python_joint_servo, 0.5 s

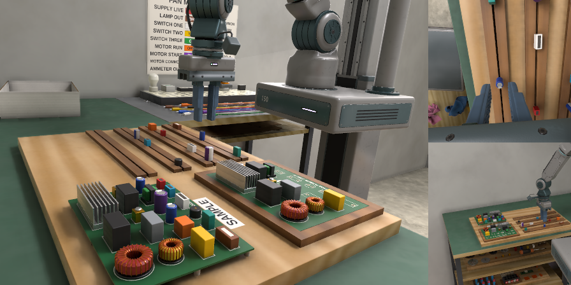R joints -4 35 21 115 -22 34 -58, 485 160 84, 0 -1 -100, 99 14 0, 22. Torso joints 537. Camera 784 785 216, -45 -86 -26, -89 45 6
arm.servo_j([-0.064, 0.608, 0.370, 2.010, -0.391, 0.598, -1.006])
arm.gripper.move(0.022)
torso.move(0.537)

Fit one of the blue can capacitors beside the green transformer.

arm.servo_j([-0.058, 0.626, 0.355, 2.024, -0.407, 0.564, -1.009])
